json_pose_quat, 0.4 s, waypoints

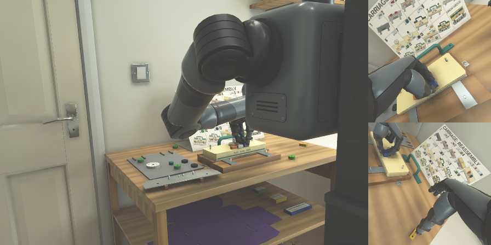R 498 -437 125, 0 0 -100, 85 53 0, 96, tips 16 -9 123, 29 103 124, 6 103 125, -18 103 121. L 480 -166 74, -12 -4 -99, -99 -1 12, 8, tips 17 -32 123, 24 -57 125, 6 -57 123, -14 -43 56. Base. Camera -366 546 356, 87 -46 -18, -47 -88 -4
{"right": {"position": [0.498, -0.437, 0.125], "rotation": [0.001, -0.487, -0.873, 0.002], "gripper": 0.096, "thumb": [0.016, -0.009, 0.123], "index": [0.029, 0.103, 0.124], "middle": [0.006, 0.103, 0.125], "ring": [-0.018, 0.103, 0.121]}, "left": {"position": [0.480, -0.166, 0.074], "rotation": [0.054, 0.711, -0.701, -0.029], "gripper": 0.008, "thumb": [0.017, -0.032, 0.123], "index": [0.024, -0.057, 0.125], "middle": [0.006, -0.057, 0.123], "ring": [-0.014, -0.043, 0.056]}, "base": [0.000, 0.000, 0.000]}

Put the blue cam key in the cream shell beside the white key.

{"right": {"position": [0.499, -0.437, 0.124], "rotation": [0.002, -0.487, -0.873, 0.002], "gripper": 0.095, "middle": [0.006, 0.103, 0.124], "ring": [-0.017, 0.104, 0.121]}, "left": {"position": [0.476, -0.165, 0.073], "rotation": [0.000, 0.706, -0.708, 0.024], "gripper": 0.000, "thumb": [0.020, -0.052, 0.117], "index": [0.023, -0.045, 0.120], "middle": [0.006, -0.053, 0.122], "ring": [-0.013, -0.043, 0.056]}}
